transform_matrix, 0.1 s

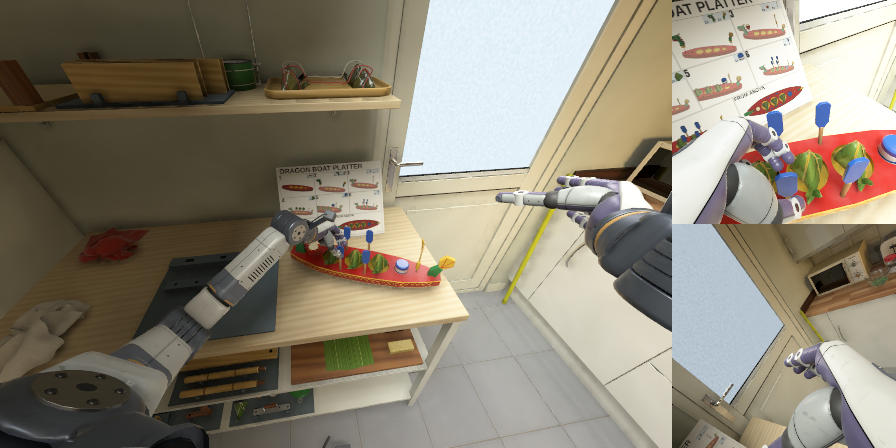R 539 -111 489, 71 62 -33, 67 -75 1, 96, tips 15 -12 123, 21 106 124, 4 106 125, -13 107 122, -28 104 102. L 646 248 137, 14 -51 -85, -96 -28 1, 34, tips 15 -22 125, 24 -71 126, 6 -72 126, -10 -41 61, -22 -39 58. Base. Head 24 38. Camera 129 35 673, 72 32 -62, 40 -91 0
right matrix: 0.242 0.666 0.705 0.539 0.231 -0.746 0.625 -0.111 0.942 0.012 -0.335 0.489; gripper: 0.096; thumb: 0.015 -0.012 0.123; index: 0.021 0.106 0.124; middle: 0.004 0.106 0.125; ring: -0.013 0.107 0.122; little: -0.028 0.104 0.102
left matrix: 0.237 -0.961 0.141 0.646 -0.813 -0.276 -0.512 0.248 0.531 0.007 -0.847 0.137; gripper: 0.034; thumb: 0.015 -0.022 0.125; index: 0.024 -0.071 0.126; middle: 0.006 -0.072 0.126; ring: -0.010 -0.041 0.061; little: -0.022 -0.039 0.058
base: 0.000 0.000 0.000
head: 0.416 0.663

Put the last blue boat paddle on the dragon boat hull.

right matrix: 0.242 0.666 0.705 0.539 0.232 -0.746 0.625 -0.111 0.942 0.012 -0.335 0.488
left matrix: 0.237 -0.961 0.141 0.643 -0.813 -0.276 -0.512 0.253 0.531 0.006 -0.847 0.164; gripper: 0.070; thumb: 0.015 -0.004 0.124; index: 0.024 -0.089 0.125; middle: 0.006 -0.090 0.125; ring: -0.010 -0.042 0.065; little: -0.021 -0.039 0.058
